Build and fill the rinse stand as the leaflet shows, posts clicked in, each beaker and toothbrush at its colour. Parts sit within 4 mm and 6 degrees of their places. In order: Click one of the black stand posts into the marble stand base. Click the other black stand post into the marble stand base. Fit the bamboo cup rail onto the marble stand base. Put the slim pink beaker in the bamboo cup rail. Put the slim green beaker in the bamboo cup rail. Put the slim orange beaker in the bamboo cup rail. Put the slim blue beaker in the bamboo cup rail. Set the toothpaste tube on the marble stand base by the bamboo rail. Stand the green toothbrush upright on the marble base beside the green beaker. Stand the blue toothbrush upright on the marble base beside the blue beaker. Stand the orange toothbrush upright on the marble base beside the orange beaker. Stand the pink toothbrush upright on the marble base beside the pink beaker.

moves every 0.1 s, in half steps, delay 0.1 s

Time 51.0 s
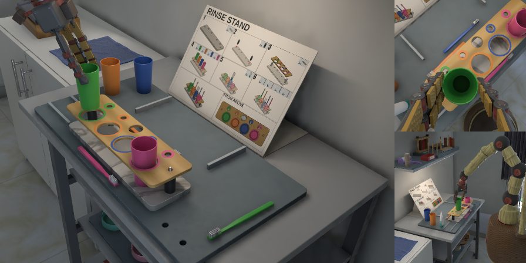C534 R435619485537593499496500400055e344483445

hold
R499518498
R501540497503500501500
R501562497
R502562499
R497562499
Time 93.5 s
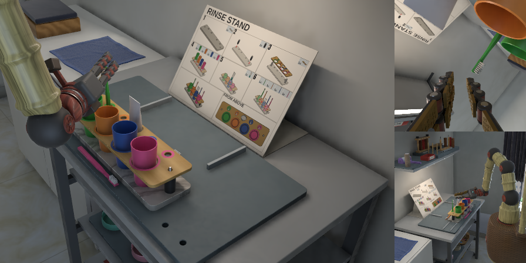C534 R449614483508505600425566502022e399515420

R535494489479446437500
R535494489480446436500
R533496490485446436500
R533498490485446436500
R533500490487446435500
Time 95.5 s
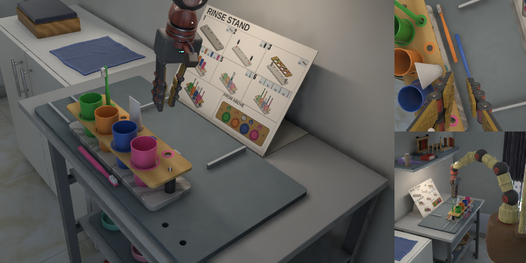C534 R484631473485598509588509547022e403515447

R507582496487464475500
R501562497495486489500
R497532499498498496500
R495510498
hold
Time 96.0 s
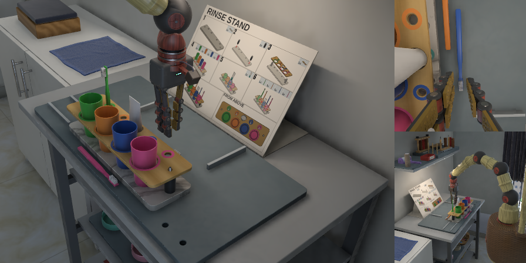C534 R487647473499600500576501565022e402519451

hold
hold
hold
R499516498
R499532498
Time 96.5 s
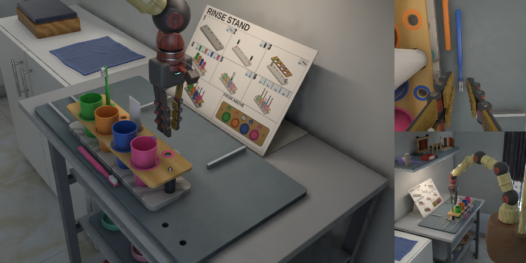C534 R487648473500600500577500564022e402519452

R498548496502502499500
R499548498
R496548497
R497542499
R497530499
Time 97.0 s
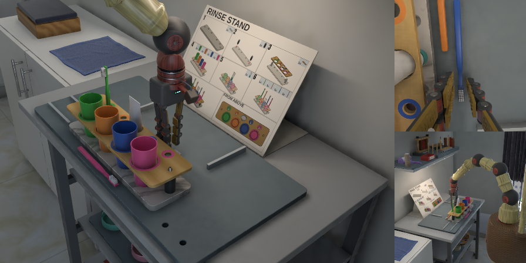C534 R487661472500600501577500564022e406526452

R497518499
R498504501499500498500
hold
hold
R497498499500500500487
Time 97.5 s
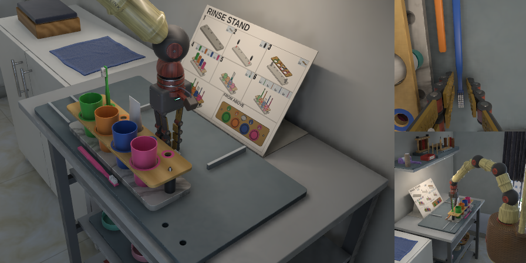C534 R487663473500600500577500564022e407528453

hold
hold
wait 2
R497498499
hold
hold
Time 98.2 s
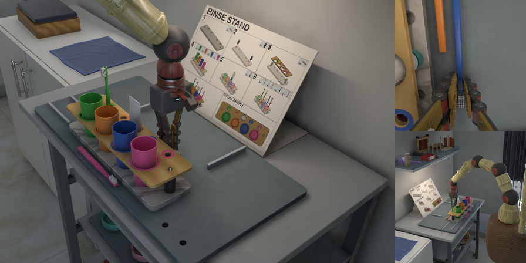C534 R487664472500600500577500564010e407528453

hold
hold
R497472499500500500497
R496446497501502502500
R499418494505518506500
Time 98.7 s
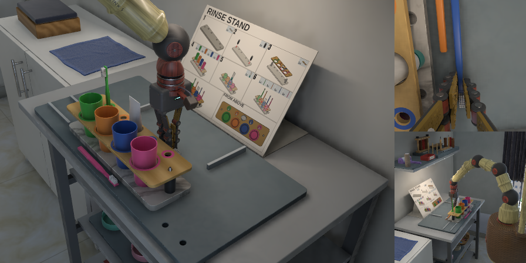C534 R487661472500600500577500564009e406527452

R495410487512538514500
R498414483516558523500
R497428481520570530500
R495442482520576535500
R495448482520578535500
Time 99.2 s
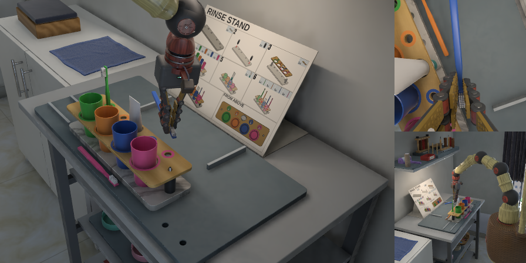C534 R486642469486598514596509527008e406520446

R492452484519578537500
R490456485518576540500
R491460487517574541500
R493462486517574543500
R491464487518574545500
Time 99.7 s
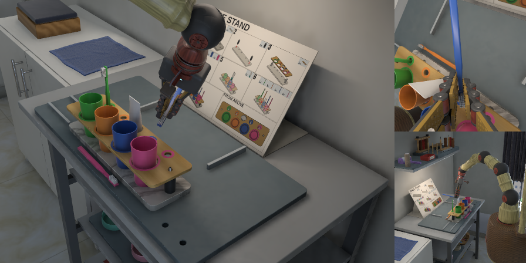C534 R485631466474585545581545463008e410521433

R488464486518572545500
R489464488519570546500
R487466489520570548500
R487470489522568547500
R487470489523566549500
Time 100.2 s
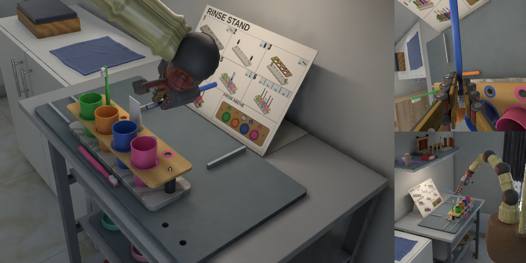C534 R483624463478568570530573439008e409521424

R487470489524564551500
R486470491527564552500
R486470491528564551500
R485472492529562552500
R485474492531560552500
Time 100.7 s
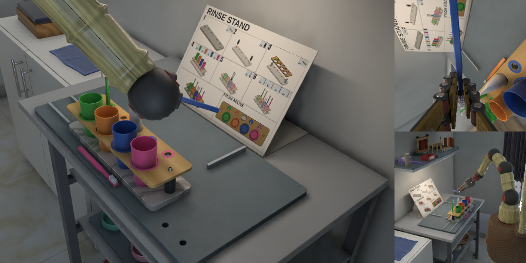C534 R481617461499545589463583458008e404517415

R485474492535558550500
R485476492537558551500
R485476492539558550500
R484478495543556548500
R482478496545556544500
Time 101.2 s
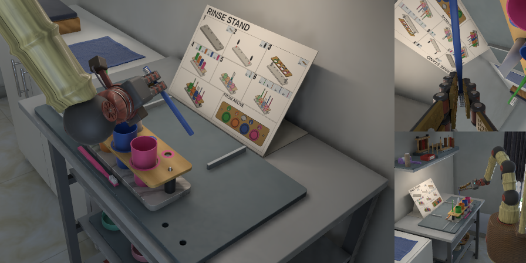C534 R478611459532523592421560513008e396511412

R482480496547556543500
R482482496551554541500
R483486498553552538500
R485492497550550533500
R489504497536538522500
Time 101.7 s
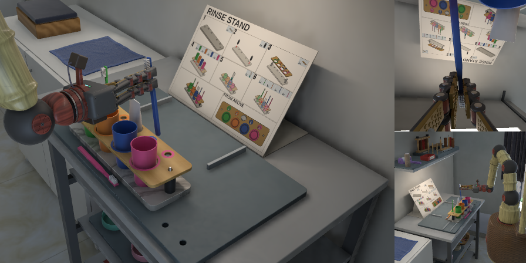C534 R474608458570504571429507570008e389507417

R495512498520522512500
R497510499509508504500
hold
hold
hold
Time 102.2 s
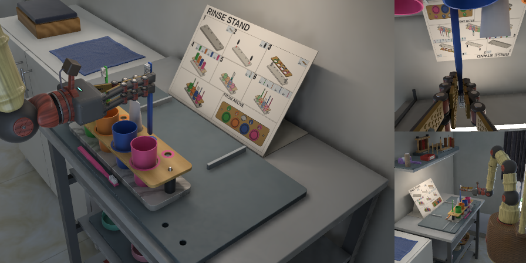C534 R473610458577502564436496577008e390508419

hold
hold
R497510499
R497524499501502502500
R496532497
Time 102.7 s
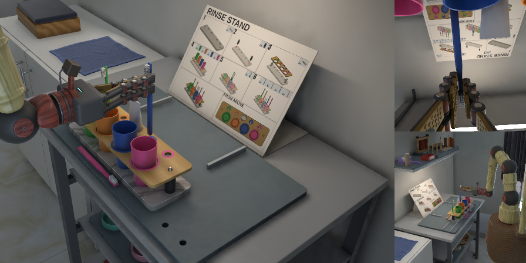C534 R473613458577503564436496577008e391510419

R497532499
R496544497
R497556499
R496556497
R495544498
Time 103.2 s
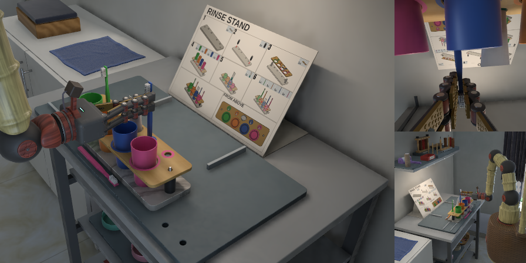C534 R473624458577503564437496577008e397518418

R494528496
R492518497
R494512496
R495510498
hold
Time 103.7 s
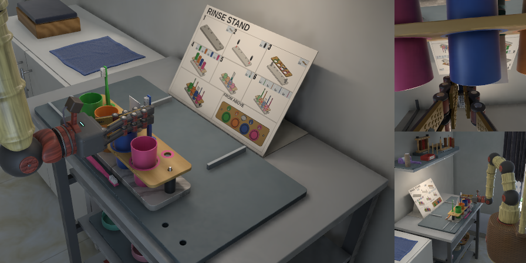C534 R472630457577502563437496577008e401525416

hold
R497498499
hold
hold
R497498499500500500514
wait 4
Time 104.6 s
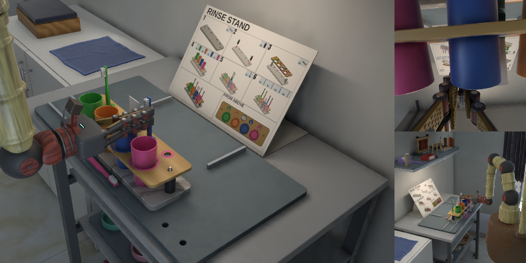C534 R472631457577502563437496577014e402526416

hold
hold
hold
hold
hold
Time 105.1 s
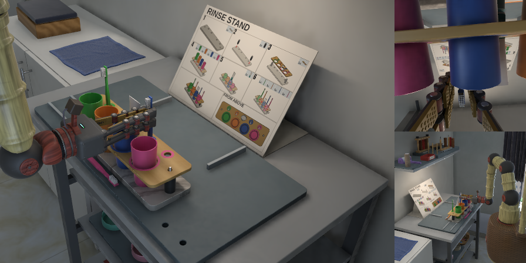C534 R472631457577502563437496577023e402526416

hold
hold
hold
hold
hold
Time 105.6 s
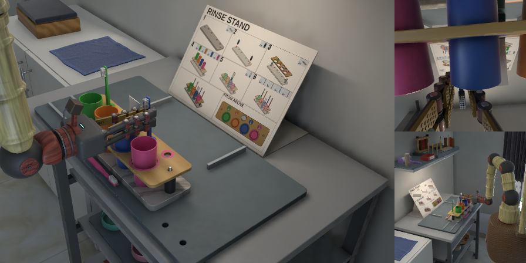C534 R472631457577502563437496577023e402526416

hold
hold
hold
R482482487
R466464477500498500495
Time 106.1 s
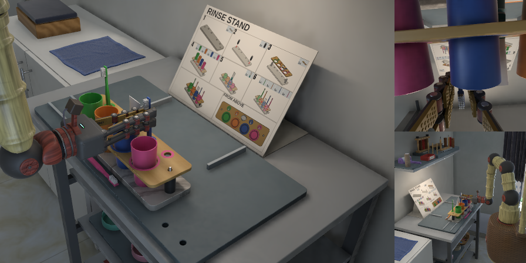C534 R472631456577503563437496577023e401525416

R454434481496488506500
R453416497492474515500
R461418520481454525500
R466442538473436534500
R473466548460430536500
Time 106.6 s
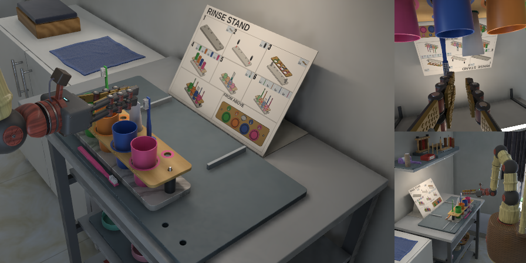C534 R462616457561517578422492563017e388508412

R477482552451430532500
R478492558446430521500
R483500563441432512500
R490510568440434502500
R497518573440434493500
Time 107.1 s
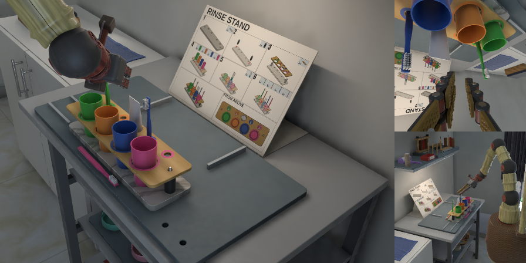C534 R457614471505561579401491513018e384494422

R504532577442434487500
R509542579443434482500
R515554578443434482500
R518564574442436483500
R523578567440444484500
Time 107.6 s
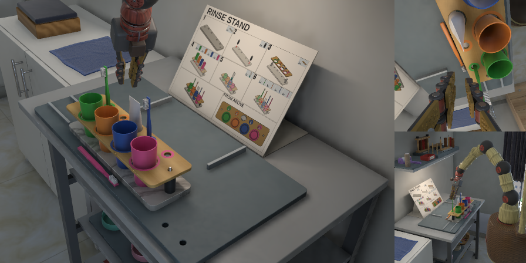C534 R460627492480594528411494454018e392499450

R523584558440452484500
R517574536452466486500
R507554519469482491500
R500528500487494496500
hold
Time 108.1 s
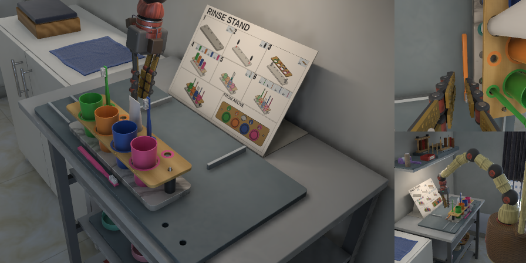C534 R465643501486598489425482437018e398511469

hold
hold
hold
hold
R492518493
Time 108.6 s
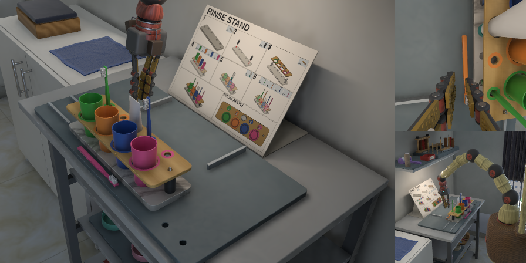C534 R465643501486598489425482437018e398512470

R486540487
R485558483499500498500
R489558488
R489556492
R490548494
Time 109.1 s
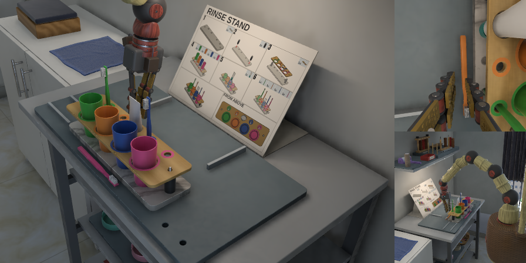C534 R462657498487598488425482437018e401517471

R491534496
R494520496
hold
hold
hold
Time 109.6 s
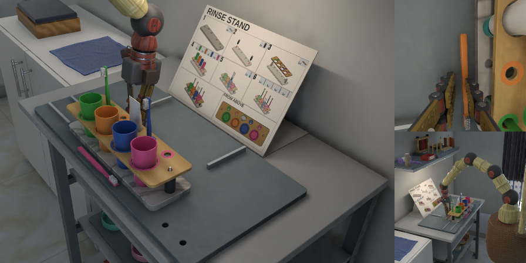C534 R461662498487598489424483437018e403520472

R497502504
R500502509
R502502517
R504502521
R504502521
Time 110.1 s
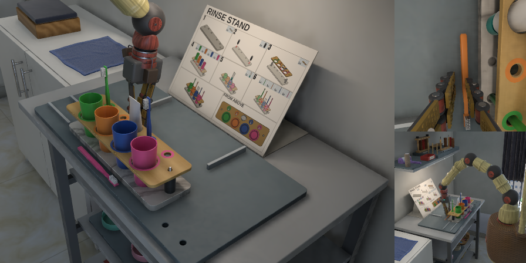C534 R462662500487598488425482437018e403521473

R504502521
R503502519
R502500517
R502490513
R498478510504500498504
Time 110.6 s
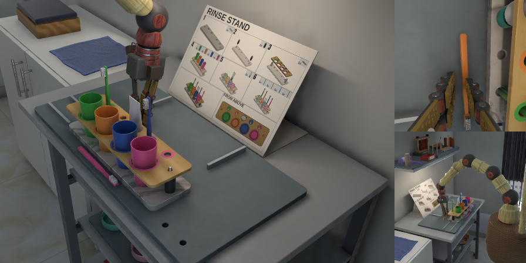C534 R464662504487598488425482437018e404523475

R483474515506500495500
R465474520510500488500
R453482526511500486500
R454484528512500485500
R459488526511500487500
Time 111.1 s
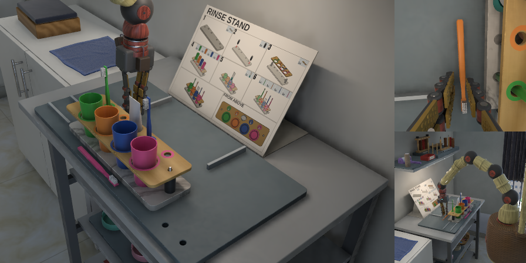C534 R456657510496600496424494436022e395513475

R469490518509500491500
R483492511
R491496505502500499500
hold
hold
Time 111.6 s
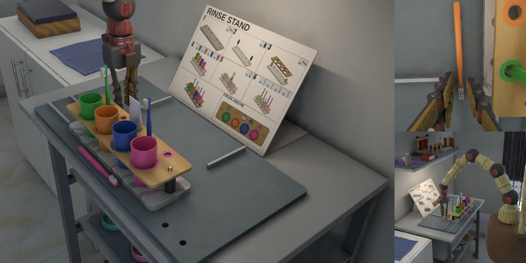C534 R453656513500600500423500436022e391510475

hold
R496514497502500499500
R496530497
R496536497
R498522501
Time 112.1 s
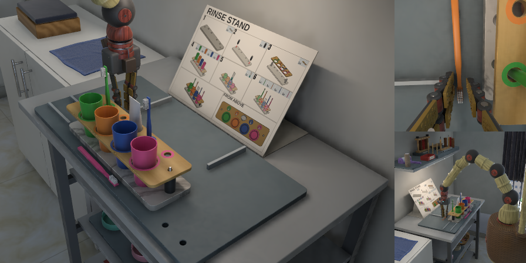C534 R452661512500600500423500436022e392512475

R498508501
hold
hold
R497496499500498500487
hold
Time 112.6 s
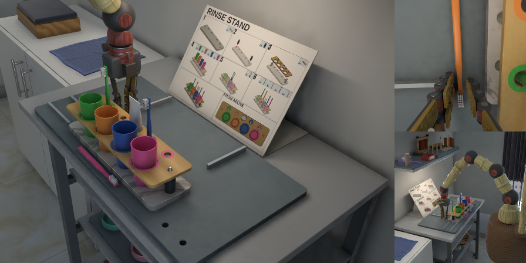C534 R452663513500600500424500435022e394514476

hold
hold
hold
hold
hold
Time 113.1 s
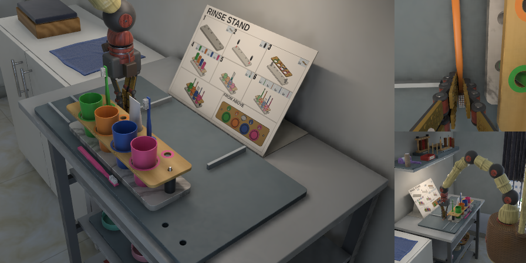C534 R452663513500600500424500435009e394514476

hold
R497472499
R497444499
R499406498
R495384496
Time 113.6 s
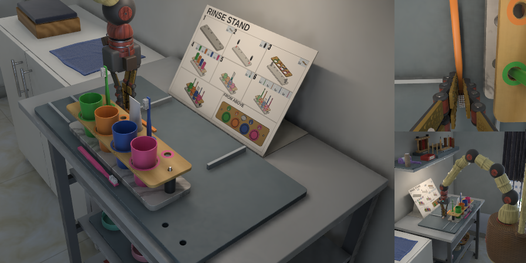C534 R452656513500600500424500435009e392511475

R497368495502502499500
R496366493504506503500
R496366484514516509500
R498368474523528518500
R498376461535544525500
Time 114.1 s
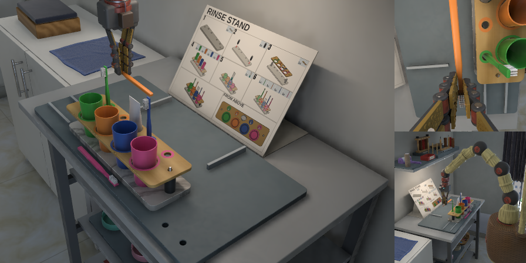C534 R452625511498600507419502441009e380495465

R495390451542556530500
R495412446547562534500
R495434446551564534500
R496458448556562530500
R497470450559562523500
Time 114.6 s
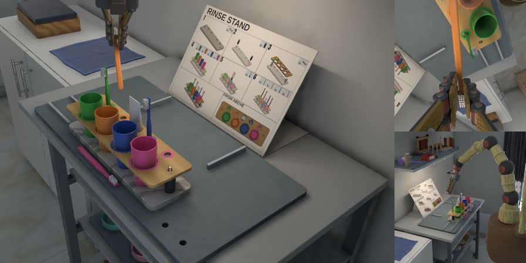C534 R452603499486587548401492485009e375486446

R499480454561562514500
R498486456563562504500
R500494460561562491500
R501500463557564480500
R502508465550564470500
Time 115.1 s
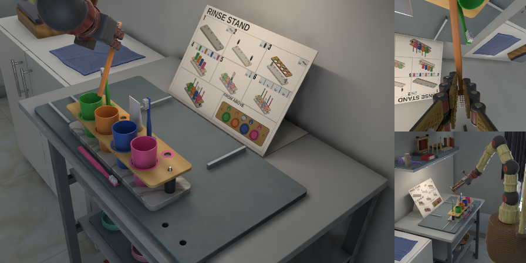C534 R452599487525544586408484535009e369487430

R501516468543564465500e512538494
R503524471534564458500
R502532474527564457500
R501540479515548468500
R495542487506528481500
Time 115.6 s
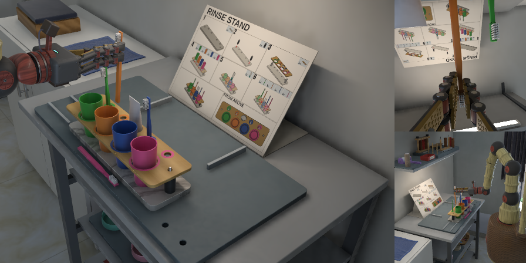C534 R454605481572507569431494572009e374497431

R497526495
R495510498501504497500
R496496500
hold
hold
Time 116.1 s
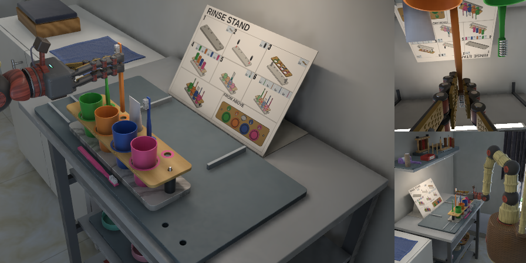C534 R453610480577502563437496577009e380505435

hold
hold
R498498501
hold
R498496501
hold
